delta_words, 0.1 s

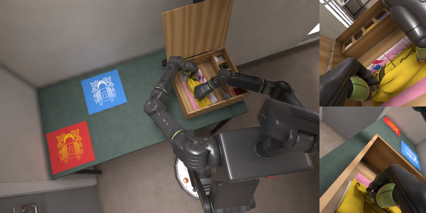R 206 1144 436, 0 100 1, -93 0 -36, 0, tips 15 40 124, 21 50 126, 2 48 126, -12 47 122, -27 49 109. L 158 1145 592, 0 100 -2, -95 -1 -32, 0, tips 16 -39 125, 22 -50 126, 6 -48 126, -12 -47 122, -28 -49 110. Base. Camera 1194, -3 95 32, 100 3 0

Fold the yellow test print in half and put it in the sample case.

R right 1t505535481i498478489m503488493r500500500l499500500 L right 1t504463480i496521490m499511494r500499500l500500500 B500500500
